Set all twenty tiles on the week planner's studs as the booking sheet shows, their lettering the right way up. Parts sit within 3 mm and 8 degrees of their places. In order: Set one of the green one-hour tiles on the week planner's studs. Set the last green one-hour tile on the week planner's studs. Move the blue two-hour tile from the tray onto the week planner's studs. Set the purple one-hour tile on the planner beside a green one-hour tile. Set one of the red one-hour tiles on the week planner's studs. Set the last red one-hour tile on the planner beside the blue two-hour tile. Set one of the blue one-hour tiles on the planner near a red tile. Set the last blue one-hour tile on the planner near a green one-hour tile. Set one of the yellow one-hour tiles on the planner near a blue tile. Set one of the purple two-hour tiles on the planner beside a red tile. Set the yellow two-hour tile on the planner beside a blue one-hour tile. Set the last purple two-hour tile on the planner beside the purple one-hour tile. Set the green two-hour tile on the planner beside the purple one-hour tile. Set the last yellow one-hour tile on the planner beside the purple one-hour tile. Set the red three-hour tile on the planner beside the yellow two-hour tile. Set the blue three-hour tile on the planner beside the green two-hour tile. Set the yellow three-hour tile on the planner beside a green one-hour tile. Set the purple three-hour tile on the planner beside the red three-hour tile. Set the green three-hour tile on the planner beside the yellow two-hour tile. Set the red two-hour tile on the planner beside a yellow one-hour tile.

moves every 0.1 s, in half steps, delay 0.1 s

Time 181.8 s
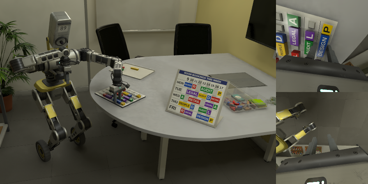C526 R385684654500600500548500413035e325640615 L471720660500600500433500426033e463673731

L506430534502498500500
L512442568
L516470602500498500500
L521492622500496502500
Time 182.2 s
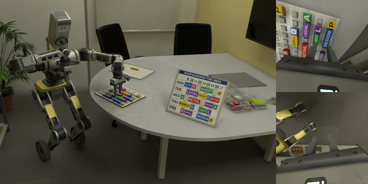C526 R384684654500600500548500413035e325640615 L472708667501600500433501425033e466668738

L521498628500496502500
L521500630
L521502630502496500500
L521502630
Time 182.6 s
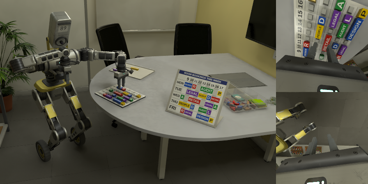C526 R385684654500600500548500413035e325640615 L477707694500600500435500424033e469670764

L521502630502496500500
L521500630500496502500
L521500628500496502500
L523500628
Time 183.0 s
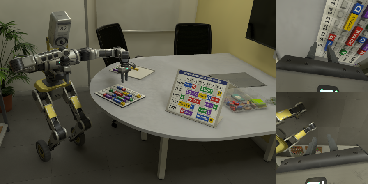C526 R385684654500600500548500413035e325640615 L482707722500600500438500422033e463669790

L521500628502498500500
L521500628502496500500
L521498628500496500500
L521500628500496500500e432488564
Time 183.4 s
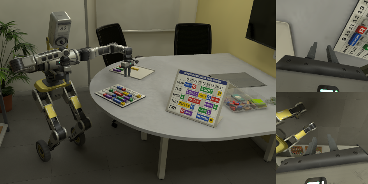C526 R385684654500600500548500413035e325640615 L486707750500600500439500421033e450666811

L521500628e436494552
L523500628502496500500
L523500628502496500500
L521500628502496500500
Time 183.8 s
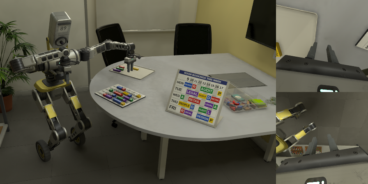C526 R385684654500600500548500413035e325640615 L491707778500600500442500419033e436663823

L521500628e464498520
L521500628500498500500e478502512
L523502628500496500500
L521510622
